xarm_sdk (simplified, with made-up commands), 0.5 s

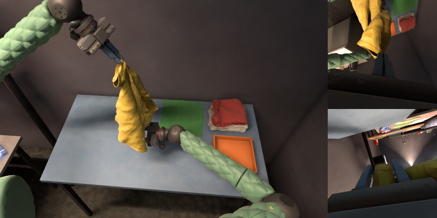R 638 -117 162, 0 99 -12, -100 0 0, 50. L 630 -122 620, -6 -59 -80, 83 -48 29, 3. Base. Camera 44 -324 1097, 63 6 -77, 8 -100 -1
right.set_servo_cartesian([638.4, -117.1, 161.9, 179.1, 83.4, -91.0])
right.set_gripper_position(384)
left.set_servo_cartesian([630.2, -122.4, 619.8, 160.0, 31.3, 49.0])
left.set_gripper_position(24)
base.move(0.0, 0.0, 0.0)

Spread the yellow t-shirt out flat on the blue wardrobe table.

right.set_servo_cartesian([637.3, -112.3, 161.5, 176.3, 87.9, -94.3])
left.set_servo_cartesian([630.1, -122.5, 619.9, 160.0, 31.4, 49.0])
left.set_gripper_position(46)
base.move(-0.1, 0.0, 0.0)
